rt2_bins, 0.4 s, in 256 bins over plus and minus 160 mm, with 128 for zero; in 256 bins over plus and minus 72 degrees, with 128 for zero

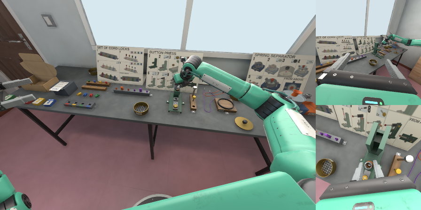R 718 -258 152, 45 9 -89, 19 -98 0, 30. L 568 394 328, 49 -87 -7, -87 -49 -7, 110. Camera 136 -15 587, 70 -13 -70, -19 -98 0

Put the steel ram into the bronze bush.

0 123 128 137 128 128 128 159 128 128 128 128 128 128 0
